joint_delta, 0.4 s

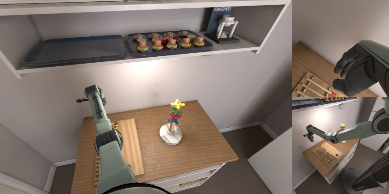R joints -16 48 53 -7 -74 15, 811 199 216, -15 -1 -99, 99 2 -15, 13, tips 19 40 148, 31 72 150, 8 72 149, -13 49 79. Torso joints 822. Base. Head -11 43. Camera 111 -16 948, 72 -14 -68, -19 -98 0

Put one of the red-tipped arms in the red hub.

R501499504501498499501t500500500i500500500m500499500r500499500 T492 B500500500
